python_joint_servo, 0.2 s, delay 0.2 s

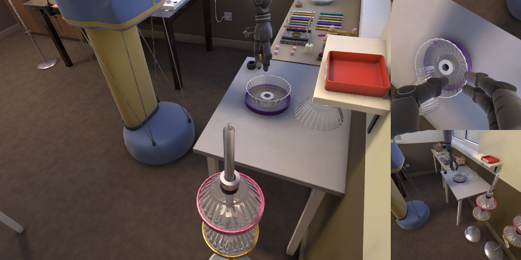R joints 102 7 -122 95 -74 -5 51, 787 -7 872, 21 -27 -94, -54 77 -35, 28, tips 0 -26 176, 15 25 178, -15 24 178. Torso joints 726. Base. Camera 1083 -972 1500, -42 56 -71, 85 51 -10
arm.servo_j([1.772, 0.117, -2.126, 1.654, -1.296, -0.080, 0.895])
arm.gripper.move(0.028)
arm.move_thumb(0.000, -0.026, 0.176)
arm.move_index(0.015, 0.025, 0.178)
arm.move_middle(-0.015, 0.024, 0.178)
torso.move(0.726)
base.move(0.000, 0.000, 0.000)

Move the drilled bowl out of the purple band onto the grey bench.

arm.servo_j([1.774, -0.008, -2.220, 1.634, -1.289, -0.092, 0.988])
arm.gripper.move(0.024)
arm.move_thumb(0.000, -0.023, 0.175)
arm.move_index(0.015, 0.022, 0.177)
arm.move_middle(-0.015, 0.022, 0.177)
torso.move(0.725)
